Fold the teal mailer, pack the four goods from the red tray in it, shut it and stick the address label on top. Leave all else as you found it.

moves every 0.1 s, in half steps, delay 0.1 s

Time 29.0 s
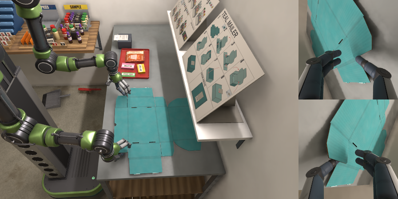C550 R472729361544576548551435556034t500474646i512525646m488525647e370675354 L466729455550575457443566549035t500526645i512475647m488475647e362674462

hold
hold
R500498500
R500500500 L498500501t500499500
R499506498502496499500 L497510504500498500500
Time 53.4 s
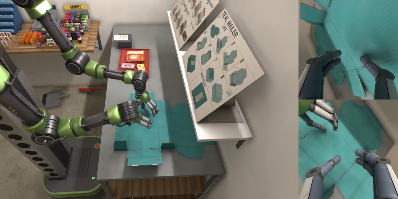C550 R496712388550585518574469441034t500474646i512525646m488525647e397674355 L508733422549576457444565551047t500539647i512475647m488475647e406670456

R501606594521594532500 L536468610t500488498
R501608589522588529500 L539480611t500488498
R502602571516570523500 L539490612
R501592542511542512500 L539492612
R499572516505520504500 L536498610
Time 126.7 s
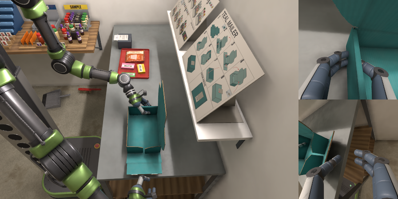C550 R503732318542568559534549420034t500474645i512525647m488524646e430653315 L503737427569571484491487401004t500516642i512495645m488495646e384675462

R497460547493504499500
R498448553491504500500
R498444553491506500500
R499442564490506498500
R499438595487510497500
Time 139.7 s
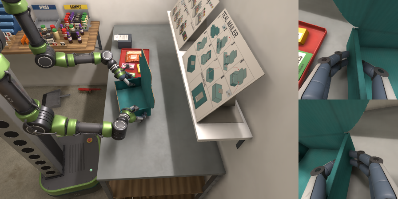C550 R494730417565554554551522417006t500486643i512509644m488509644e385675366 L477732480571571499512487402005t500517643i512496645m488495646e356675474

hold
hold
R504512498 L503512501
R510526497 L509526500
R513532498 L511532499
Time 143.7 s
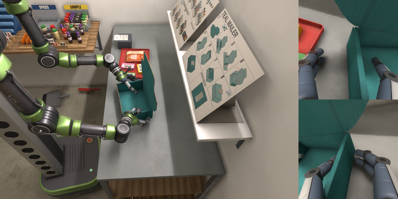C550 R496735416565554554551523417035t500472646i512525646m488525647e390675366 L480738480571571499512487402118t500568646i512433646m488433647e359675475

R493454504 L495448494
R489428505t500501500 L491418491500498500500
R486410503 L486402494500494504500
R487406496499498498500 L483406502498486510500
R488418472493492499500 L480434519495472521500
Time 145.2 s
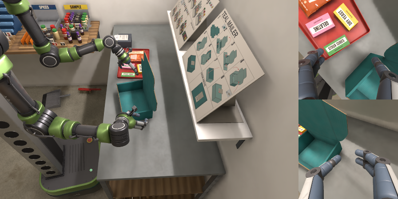C550 R492702388556564553568500427034t500474646i512525646m488525647e388675364 L469719499518597518581496442118t500568646i512433646m488433647e361675475

L488530547484438513500
L489536544482438509500
L491540540485440506500
L493548530488452504500
L494552519493468504500
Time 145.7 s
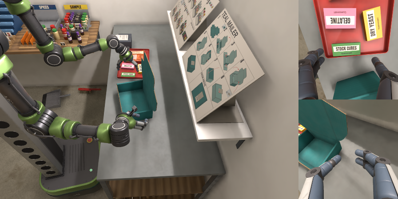C550 R492702388556564553569500427034t500474646i512525646m488525647e389675363 L467727509503599510599499485118t500568646i512433646m488433647e366674477

L496538509
hold
hold
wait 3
L496498502
hold
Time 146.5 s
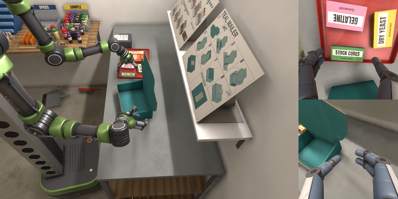C550 R492702388556564553569500427034t500474646i512525646m488525647e389675364 L466733511501600508600500495118t500568646i512433646m488433647e367674478

hold
L498498501
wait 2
L498510501t500497500i500503500m500503500
L497522499499498498500t500493501i500506501m500505501
L497530499t500497500i500503500m500503500
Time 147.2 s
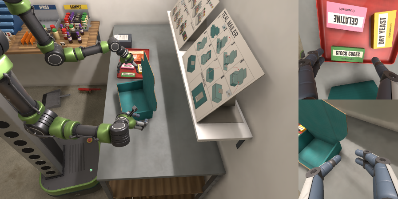C550 R492702388556564553569500427034t500474646i512525646m488525647e389675363 L466733511501600508600500495117t500568646i512433647m488434647e367674478

L497532499t500491501i500507501m500507501
L500530500498500501500t500502499i500499499m500500499
L500528500
L500518500500500500500
Lt500502500i500498500m500498500
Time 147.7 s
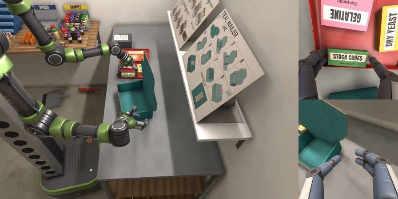C550 R492702388556564553569500427034t500474646i512525646m488525647e389675363 L466740511501600507600500496108t500563646i512438647m488438647e368674478

hold
hold
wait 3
L496500500t500496500i500505500m500505500
L493500499
Lt500496500i500505500
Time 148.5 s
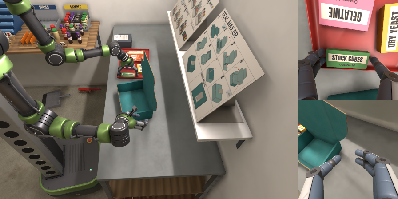C550 R492702388556564553569500427034t500474646i512525646m488525647e389675363 L466741511500600507600500496111t500564646i512436647m488437647e368674478

Lt500496500i500505500m500505500
Lt500496500i500505500m500506500
Lt500496499i500506500
Lt500496499i500506500m500506500
L500496500t500501500i500501501m500507501
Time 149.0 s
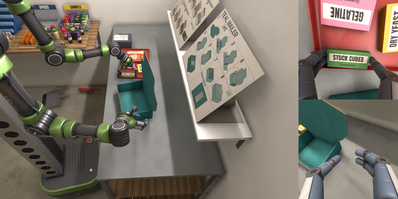C550 R492702388556564553569500427034t500474646i512525646m488525647e389675363 L465741511500600507600500496099t500558646i512443646m488442646e367674478

L500478500
L499456498501504497500t500498501i500501501m500502501
L501438488505516497500t500491501i500504500m500502500
L502432477507532496500t500487501i500507500m500504500
L502432465512546496500t500487500i500509500m500508500
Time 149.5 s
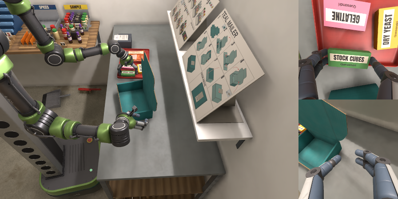C550 R492702388556564553569500427034t500474646i512525646m488525647e389675363 L466735510501600508600499493097t500558645i512444647m488445647e366674478

L504436460513554495500m500509501
L508440453515558494500t500490501
L510442450515560494500i500510501
L513448437512560494500
L519456423511560495500
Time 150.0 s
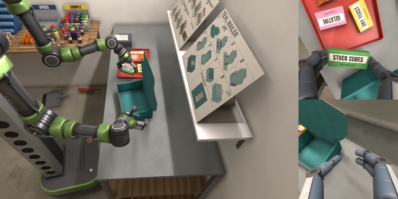C550 R492702388556564553569500427034t500474646i512525646m488525647e389675363 L468721501510598516589499454094t500556645i512445647m488445647e364675476

L525472404507558496500
L533484389504556498500
L536494378502552499500
L539500374499548498500
L539502374499546498500
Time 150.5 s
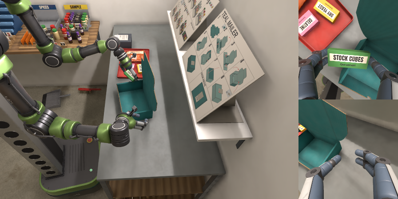C550 R492702388556564553569500427034t500474646i512525646m488525647e389675363 L474715480520597515561500421094t500556645i512445647m488445647e367674475

L539502374499546498500
L539502374499546498500
L536502381499544498500
L525500417499530498500
L510498459
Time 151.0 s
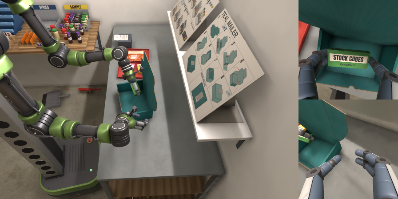C550 R492702388556564553569500427034t500474646i512525646m488525647e389675364 L483716452525597508530500405094t500556645i512445647m488445647e378672471

hold
hold
hold
hold
hold
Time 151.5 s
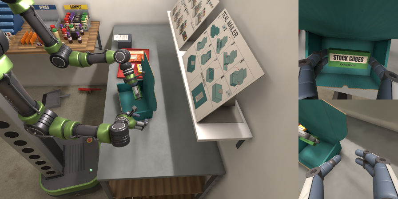C550 R492702388556564553569500427034t500474646i512525646m488525647e389675364 L485716447526596506524500403094t500556645i512445647m488445647e381671470

hold
L499498503
hold
hold
hold
L497532499
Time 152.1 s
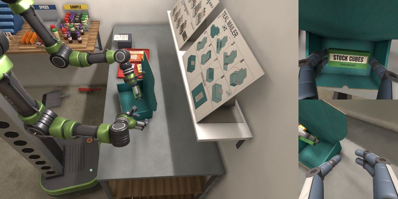C550 R492702388556564553569500427034t500474646i512525646m488525647e389675364 L485716447526596506524500403094t500556645i512445647m488445647e381671470

L497564499
L496588500501502502500
L496588500
L496578500
L496566500
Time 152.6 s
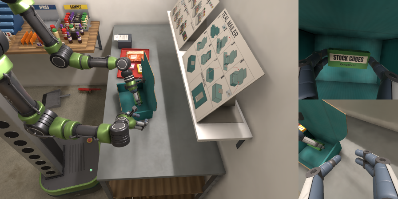C550 R492702388556564553569500427034t500474646i512525646m488525647e389675364 L485731447525597506523500403094t500556645i512445647m488445647e381671470

L498546501
L498530501
L498516501
hold
L498500501
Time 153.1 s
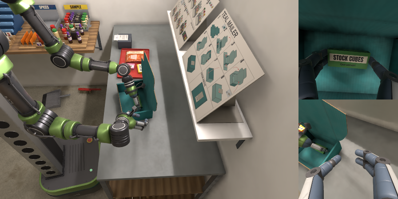C550 R492702388556564553569500427034t500474646i512525646m488525647e389675364 L485740447525597506523500403094t500556645i512445647m488445647e382671470

hold
hold
Lt500495500i500505500m500504500
L498496501t500501500i500500501m500500501
L498492501t500502500i500498500m500498500
L497482499t500502500i500497500m500497500
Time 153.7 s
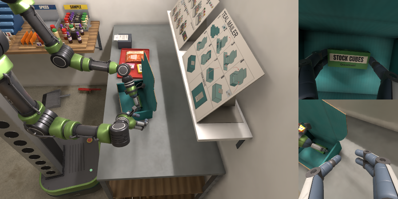C550 R492702388556564553569500427034t500474646i512525646m488525647e389675364 L485740447525597506523500403095t500557645i512445647m488445647e382671470

L493446499t500503500i500496500m500496500
L487406502498500501500t500505500i500495500m500495500
L481388523499500503500
L475394551
L470428592499502503500t500501500
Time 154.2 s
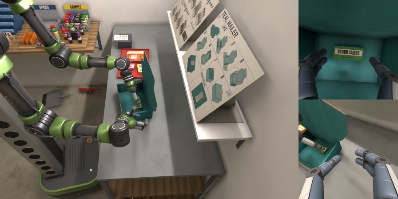C550 R492702388556564553569500427034t500474646i512525646m488525647e389675364 L483727448525597506523500403106t500562645i512439647m488439647e379672471

L464462624
L464486644500502500500
L462494650500502500500
L465496651501504502500
L469498651
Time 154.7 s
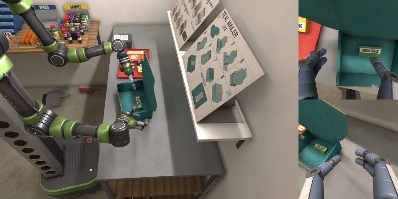C550 R492702388556564553569500427034t500474646i512525646m488525647e389675363 L476717473524597504521499402108t500563645i512439647m488439647e374673476

L488506648502504504500
L509516641501504506500
L536528632500504509500
L555536625498504510500
L565542619499504512500
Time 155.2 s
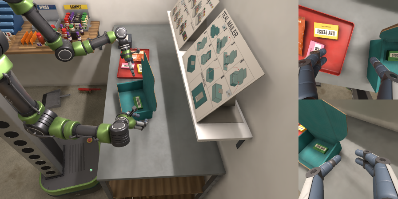C550 R492702388556564553569500427034t500474646i512525646m488525647e389675363 L475720505521598503518499402108t500563645i512439647m488439647e382670486

L566544612501504511500
L549548583500502509500
L528550551
L508538520
hold
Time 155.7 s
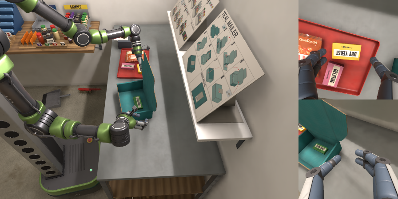C550 R492702388556564553569500427034t500474646i512525646m488525647e389675364 L488730527514599502516499401108t500563645i512439647m488439647e404656502

hold
hold
L499500498
hold
hold
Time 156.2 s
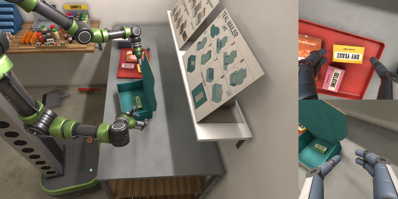C550 R492702388556564553569500427034t500474646i512525646m488525647e389675364 L488733528514599502516500401108t500563645i512439647m488439647e405655503

L500508500t500499501
L500520500500502500500t500495501i500502500m500503500
L500526500t500499500i500499500m500499500
L500528500t500496500i500502500m500502500
L500528500t500501500i500500499m500499500
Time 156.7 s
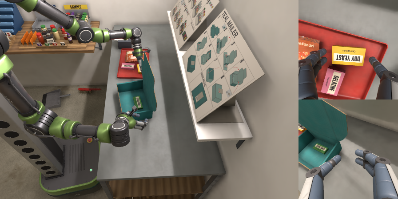C550 R492702388556564553569500427034t500474646i512525646m488525647e389675364 L489736528514599502515500401104t500561646i512439647m488440647e407653504

L498524501t500501500
L497516499i500499500
Li500499500
hold
hold
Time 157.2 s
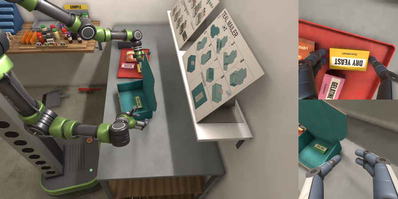C550 R492702388556564553569500427034t500474646i512525646m488525647e389675364 L489741528514599502515500401106t500561646i512439647m488439647e410650505

hold
Lt500496500i500505500m500505500
hold
Li500505500m500505500
Lt500496499i500505500m500506500
Lt500496500i500505500m500507501
Lt500496500i500505500
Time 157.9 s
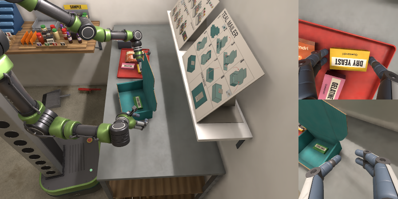C550 R492702388556564553569500427034t500474646i512525646m488525647e389675364 L489741529514599503515500401098t500557646i512444646m488441646e410649505

Lt500495500i500505500m500507501
Lt500495500i500505500
Lt500501500i500501500
Lt500501500m500506500
hold
Lm500507500
Lm500507501
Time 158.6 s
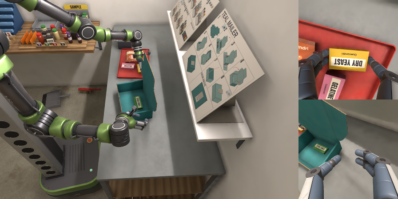C550 R492702388556564553569500427034t500474646i512525646m488525647e389675364 L489741529514599503515500401090t500554645i512448646m488446646e410649505

Lm500507501
Lm500507501
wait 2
Lm500506500
hold
Lm500501500
Lt500495501i500504501m500503501
Lt500492501i500506501m500506501
Lt500489500i500508500m500509501
Lt500491500
Li500508500m500510501
Li500509500
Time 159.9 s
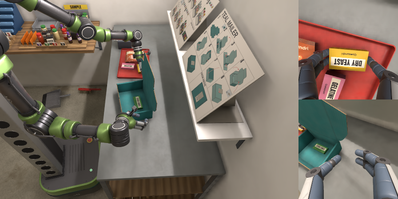C550 R492702388556564553569500427034t500474646i512525646m488525647e389675364 L489741528514599503515501401085t500552646i512450647m488449646e410649505

hold
Lt500492500
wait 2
L495490496
L495470496
L487448484499498498500
L475434464500498496500
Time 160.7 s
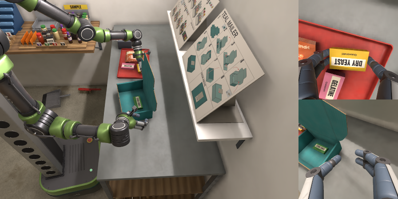C550 R492702388556564553569500427034t500474646i512525646m488525647e389675364 L489738528514599502515500401085t500552645i512450647m488451647e409651505

L456432435501498493500
L443432415502498490500
L434432401502496490500
L433434395502496490500
L439442390501496493500
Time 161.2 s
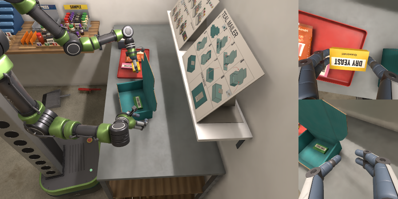C550 R492702388556564553569500427034t500474646i512525646m488525647e389675364 L479723513520598504517500402085t500552645i512450647m488451647e390666491

L451452381500498496500
L465466374499498498500
L478482370498496501500
L489494364497496504500
L495500363498498505500
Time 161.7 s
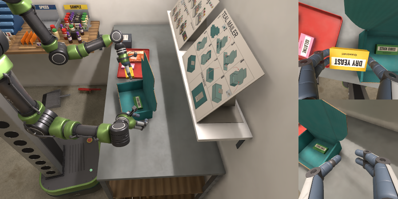C550 R492702388556564553569500427034t500474646i512525646m488525647e389675363 L470715486522597505520500402085t500552645i512450647m488451647e373673479

L498502364498498505500
L499502366498498505500
L499502366498498505500
L500502363496498506500
L499500384
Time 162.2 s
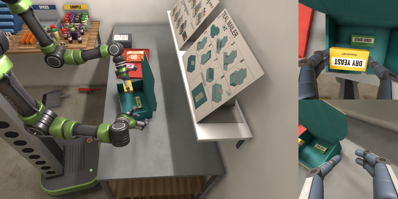C550 R492702388556564553569500427034t500474646i512525646m488525647e389675364 L470716456517598505522501402085t500552645i512450647m488451647e371674473

L498500429
hold
hold
hold
hold
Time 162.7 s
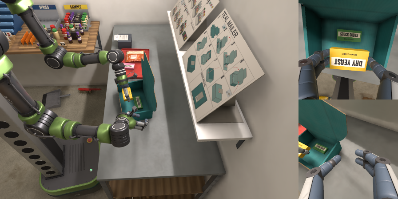C550 R492702388556564553569500427034t500474646i512525646m488525647e389675364 L470716443515599504522500403085t500552645i512451647m488451647e373673470

L498530501
L500562500498498501500
L498588501
L499590503
L499580503
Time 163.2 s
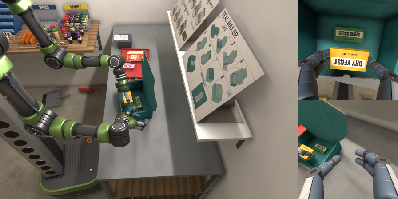C550 R492702388556564553569500427034t500474646i512525646m488525647e389675364 L470727443515599503523500403085t500552645i512451647m488451647e372673471

L498566501
L498546501
L497532499
L498516501
hold
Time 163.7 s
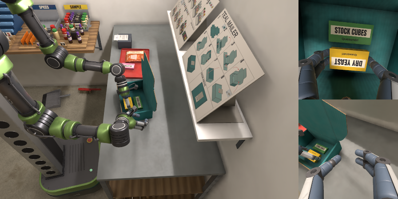C550 R492702388556564553569500427034t500474646i512525646m488525647e389675364 L471740444515599503523500403085t500552645i512451647m488451647e373673471

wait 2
L498496501
hold
L497492499
L497482499
L497448499502500495500
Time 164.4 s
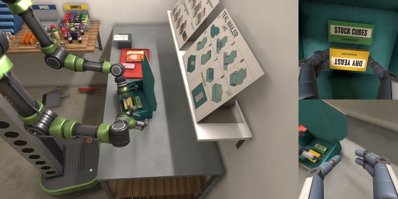C550 R492702388556564553569500427034t500474646i512525646m488525647e389675364 L471740444515599503523500403085t500552645i512451647m488451647e373673471

L497412504503500489500i500507500m500507499
L496390518504502487500
L495392543503504487500
L494424581503506492500
L497458616502508495500
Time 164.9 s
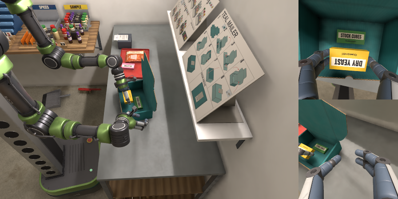C550 R492702388556564553569500427034t500474646i512525646m488525647e389675363 L470722446522597505522500402085t500552645i512450647m488451646e369674471

L499484638502512499500
L498492645500512500500
L498494645500512500500
L496496646501512502500
L495500644502512504500
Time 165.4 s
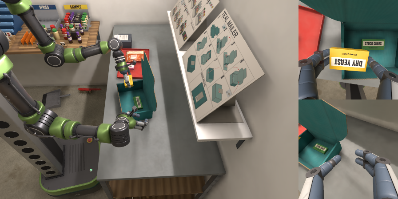C550 R492702388556564553569500427034t500474646i512525646m488525647e389675363 L470717475524597503514499401085t500552645i512450647m488451646e370674476

L492504643502512504500
L488514639502514508500
L483522634501514511500
L481528629501516515500
L477534626502516517500
